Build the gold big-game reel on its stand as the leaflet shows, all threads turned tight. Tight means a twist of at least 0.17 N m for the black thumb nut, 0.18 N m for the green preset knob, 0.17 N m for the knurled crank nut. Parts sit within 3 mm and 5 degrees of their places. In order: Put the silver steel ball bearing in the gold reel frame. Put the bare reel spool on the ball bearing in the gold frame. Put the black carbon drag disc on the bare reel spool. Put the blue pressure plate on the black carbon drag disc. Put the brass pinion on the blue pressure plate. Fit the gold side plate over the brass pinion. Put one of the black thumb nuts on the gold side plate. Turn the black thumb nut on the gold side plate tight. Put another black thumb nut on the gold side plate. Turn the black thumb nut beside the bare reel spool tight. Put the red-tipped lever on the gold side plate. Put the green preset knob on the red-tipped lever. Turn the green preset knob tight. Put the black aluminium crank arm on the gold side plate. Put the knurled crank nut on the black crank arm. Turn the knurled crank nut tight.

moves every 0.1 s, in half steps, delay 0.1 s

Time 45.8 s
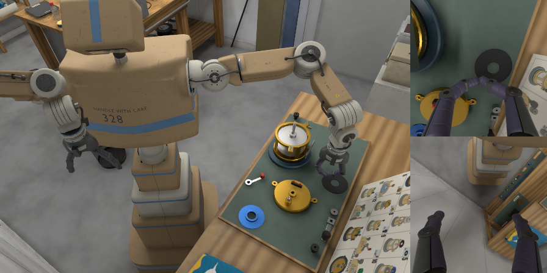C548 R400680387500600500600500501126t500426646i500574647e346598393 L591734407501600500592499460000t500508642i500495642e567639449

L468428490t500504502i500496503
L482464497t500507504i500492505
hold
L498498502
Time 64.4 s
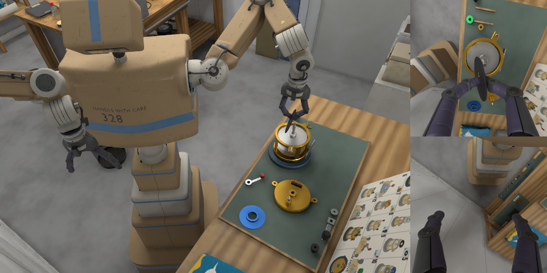C548 R400680387500600500600500501126t500426646i500574647e346598392 L560693440500600500592500460000t500512645i500498642e540606489

L464498416
L460500408
L458506408
L460514410
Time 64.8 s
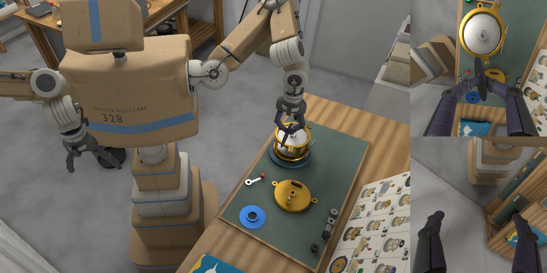C548 R400680387500600500600500501126t500426646i500574647e346598393 L553693423500600501592500460000t500512645i500498642e548605477

L460522410
L462532414
L462538414
L464540416
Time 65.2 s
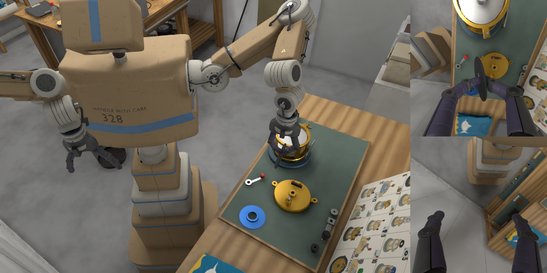C548 R400680387500600500600500501126t500426646i500574647e346598393 L545699405500600501592500460000t500512645i500498642e556609456

L466540416
L466542416
L466542416
L466540420
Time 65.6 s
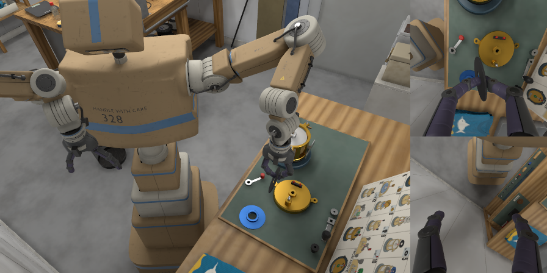C548 R400680387500600500600500502126t500426646i500574647e346598393 L538708388500600501592500461000t500512645i500498642e557612434

L468538424
L475542441
L480548457
L489548475
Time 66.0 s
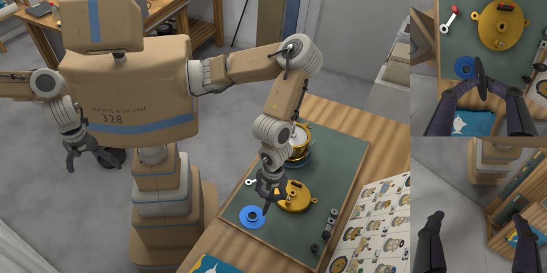C548 R400680387500600500600500502126t500426646i500574647e346598393 L532718374500600501592500461000t500512645i500498642e550613415

L494548490
L498534498
L498518502
L500506502
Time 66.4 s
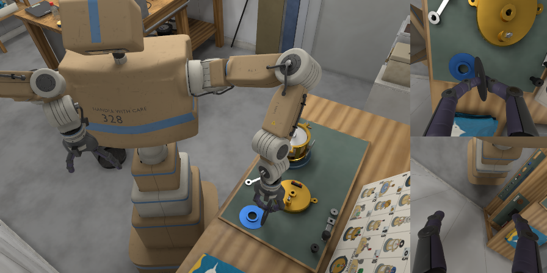C548 R400680387500600500600500502126t500426646i500574647e346598393 L531727371500600500592500460000t500512645i500498642e548618408

L498502502
L498500502
hold
hold
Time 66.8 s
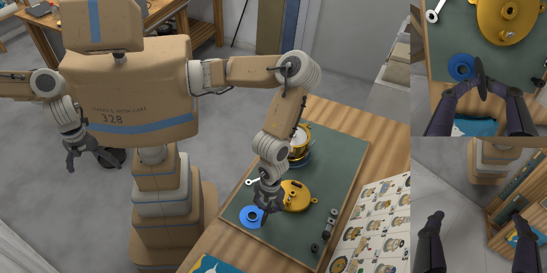C548 R400680387500600500600500501126t500426646i500574647e346598393 L531728371500600500592500460000t500512645i500498642e548619407

L496498506496500494500
L492498510495500488500
L487500511491500478500
L483500511489500471500
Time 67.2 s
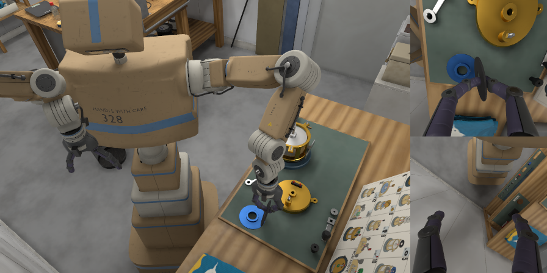C548 R400680387500600500600500501126t500426646i500574647e346598393 L531728372505600497592494460000t500512645i500498642e548619407

L479504511488500467500e449500446
L478504509486500467500e443512439
L479506511486500467500e439526435
L482506509487500471500e455548444
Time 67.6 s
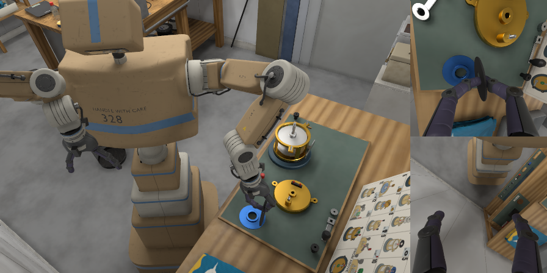C548 R400680387500600500600500501126t500426646i500574647e346598393 L528730373528595488587470462000t500512645i500498642e538618397

L486504507491500480500e476554461
L494502504495500488500e493542480
L498502504
L500504502
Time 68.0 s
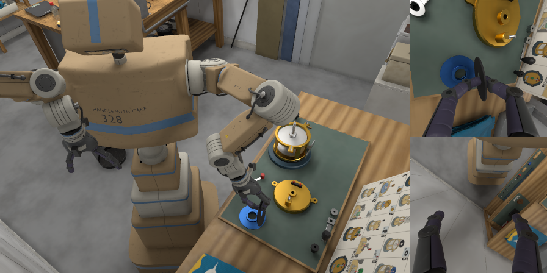C548 R400680387500600500600500502126t500426646i500574647e346598393 L526731374540590483583457464000t500512645i500498642e532627389

hold
hold
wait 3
Lt500490496i500511495
L498498502t500496499i500504499
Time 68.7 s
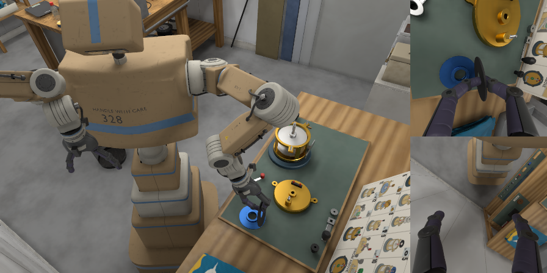C548 R400680387500600500600500501126t500426646i500574647e346598393 L526732374540590483583456464000t500512645i500498642e532628388

Lt500501500i500499500
Lt500502500i500498500
hold
hold
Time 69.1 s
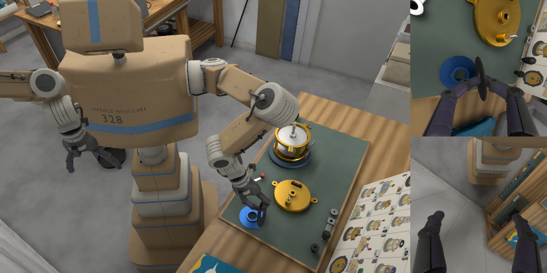C548 R400680387500600500600500501126t500426646i500574647e346598393 L526732374540590483583456464001t500515645i500497643e532628388

Lt500501500i500499500
L496494504
L496492504t500504500i500493501
L494490504t500503500i500490502
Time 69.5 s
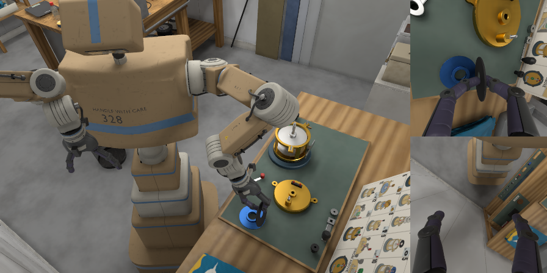C548 R400680387500600500600500501126t500426646i500574647e346598393 L526731374540590483583456464004t500516645i500495643e532628388

L492490506t500504500i500487503
L492490506t500504501i500488503e502502500
L494490504t500506501i500489502e502504500
L496492504t500506500i500492501e504504500
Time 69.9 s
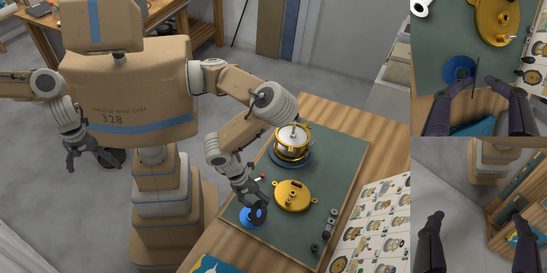C548 R400680387500600500600500501126t500426646i500574647e346598393 L525730375540590483583457464022t500521646i500482646e531627388

L494494504t500505500i500493501
L494498504500500504500t500505500i500494500
L496498502502500506500t500505500i500494500
L498500502504500508500t500505500i500495500
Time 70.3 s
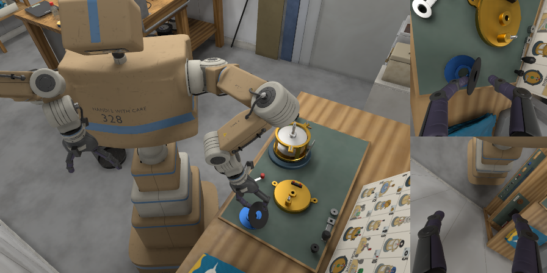C548 R400680387500600500600500502126t500426646i500574647e346598393 L524730375538591483583458464037t500527646i500474647e532628388

L498500502504500508500t500505500i500495500e519492515
L498502502504500510500t500505500i500495500
L496502502504500510500t500505500i500494500
L496504502504500510500t500505500i500495500
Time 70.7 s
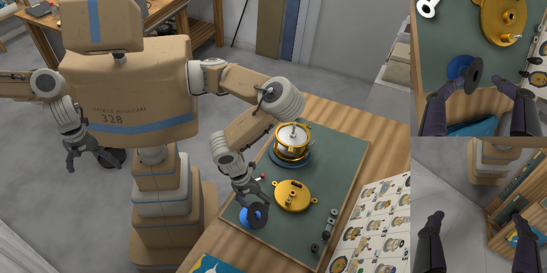C548 R400680387500600500600500501126t500426646i500574647e346598393 L524731375532593486586464463049t500533646i500468647e536627392

L496504504504500510500t500505500i500494500
L496504504506500510500t500505500i500495500
L496504504506500510500t500505500i500494500
L496506502504500510500t500505500i500495500
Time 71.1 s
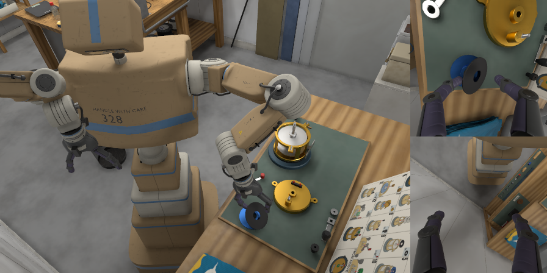C548 R400680387500600500600500501126t500426646i500574647e346598393 L523732375526596489588472462061t500539646i500461647e541628395

L496506502504500510500t500505500i500495500
L496506504504500510500t500505500i500495500
L496506504504500510500t500505500i500495500e513500513
L498508504504500510500t500505500i500495500
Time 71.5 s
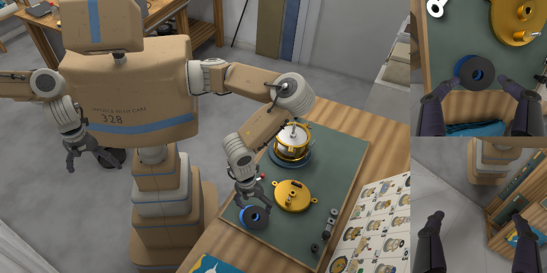C548 R400680387500600500600500501126t500426646i500574647e346598393 L522734376518598492590480461073t500545646i500456647e545629398

L498508502504500510500t500505500i500495500e508498508
L496508502506500510500t500505500i500495500e504498504
L496508502506500510500t500505500i500495500e504498504
L496508504506500510500t500505500i500494500e504500504
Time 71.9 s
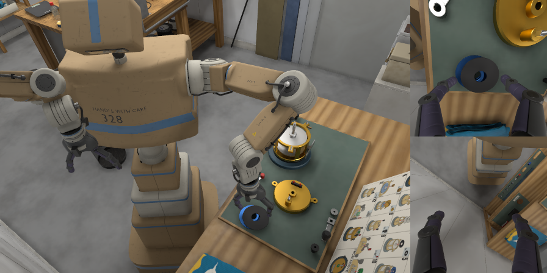C548 R400680387500600500600500501126t500426646i500574647e346598393 L522737376511599495591488461085t500551646i500450647e546629400

L498508502503500512500t500504500e508500508
L498508502504500510500t500505500i500494500e508502506
L498508502504500510500e502502502
L498508502504500510500t500505500i500494500e502500502
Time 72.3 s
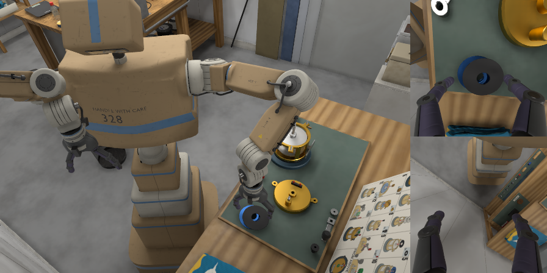C548 R400680387500600500600500501126t500426646i500574647e346598393 L522739376504600498592496460097t500557646i500444647e548629401

L498506502504500510500t500504500e502500502
L498504504
Le492496494
hold
